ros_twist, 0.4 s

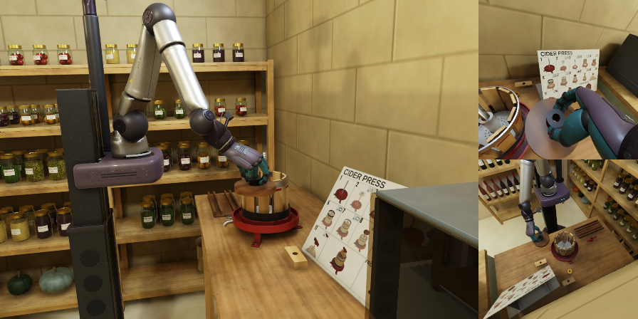R 435 -225 247, 25 34 -91, 80 -60 0, 32, tips 15 22 124, 23 70 125, 6 69 125, -10 42 56, -22 41 51. Base. Camera 199 -1204 515, 19 96 -20, 98 -20 -3

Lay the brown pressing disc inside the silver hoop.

twist: {linear: {x: 0.082, y: 0.176, z: 0.177}, angular: {x: 0.01, y: -0.01, z: 0.69}}
gripper: {position: 0.017}
thumb: {thumb_x: 0.000, thumb_y: 0.000, thumb_z: 0.000}
index: {index_x: 0.000, index_y: 0.000, index_z: 0.000}
middle: {middle_x: 0.000, middle_y: 0.000, middle_z: 0.000}
ring: {ring_x: 0.000, ring_y: 0.000, ring_z: 0.000}
little: {little_x: 0.000, little_y: 0.000, little_z: 0.000}
cmd_vel: {linear: {x: 0.000, y: 0.000}, angular: {z: 0.000}}
